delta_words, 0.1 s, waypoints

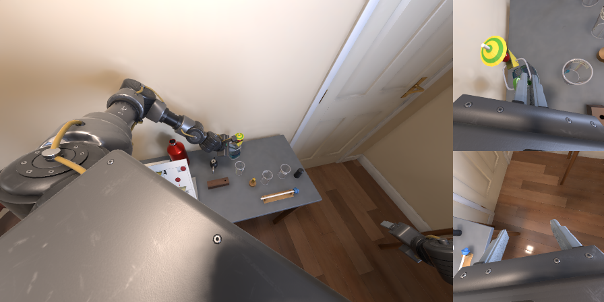R 590 584 64, 42 84 34, 63 0 -77, 81. L 34 679 502, 53 76 39, 1 45 -89, 7. Base. Head 32 54. Camera 811, 0 81 58, 100 0 0

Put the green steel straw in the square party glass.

R right 0 tipaway 0 L right 0 tipnear 1 open 18 B500500500 E496500
